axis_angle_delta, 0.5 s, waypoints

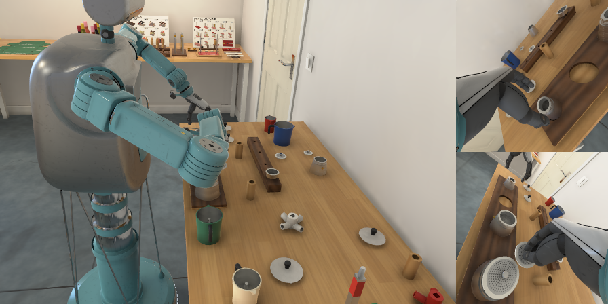R 387 -15 925, 0 0 -100, 50 86 0, 2, tips 15 37 124, 21 54 125, 4 55 125. L 351 378 899, 0 0 -100, -98 22 0, 74, tips 15 -2 124, 21 -91 126, 4 -91 125. Base. Camera 242 -1055 1532, 15 87 -48, 99 -14 5

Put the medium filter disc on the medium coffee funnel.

right position: -3.6 10.6 -1.4; rotation: 0.01 0.01 1.00 16.2; gripper: 0.0; thumb: 0.0 0.8 -0.3; index: -0.1 -0.3 -0.2; middle: 0.1 -0.5 -0.2
left position: 0.0 0.0 0.0; gripper: 7.4; thumb: 0.0 0.1 0.0; index: 0.0 0.0 0.0; middle: 0.0 0.0 0.0
base: 0.0 0.0 0.0
